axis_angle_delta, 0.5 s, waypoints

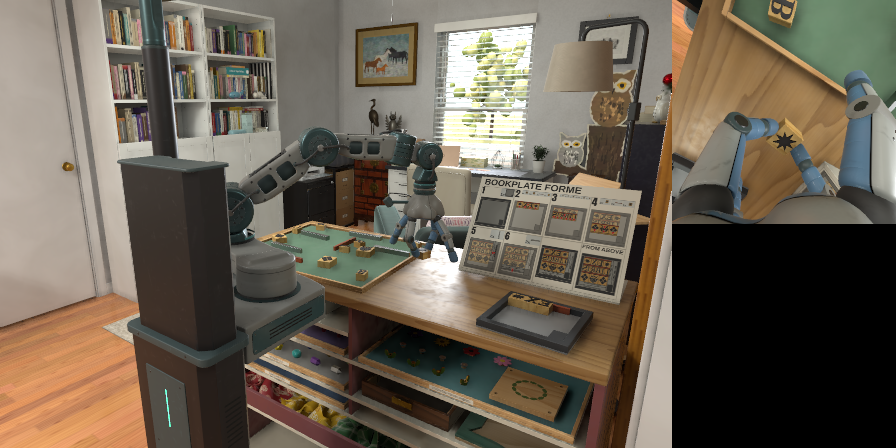R 474 -189 97, 0 0 -100, 98 -22 0, 30, tips 0 -23 157, 105 0 152, 0 26 157, -104 0 152. Base. Camera -655 -725 500, 78 57 -26, 59 -81 -1

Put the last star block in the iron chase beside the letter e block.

position: -1.8 -16.5 -0.1; rotation: -0.03 -0.06 1.00 3.6; gripper: 1.5; thumb: 0.0 0.5 -0.2; index: 0.0 0.0 0.0; middle: 0.0 -0.8 -0.3; ring: 0.0 0.0 0.0
base: 0.0 0.0 0.0
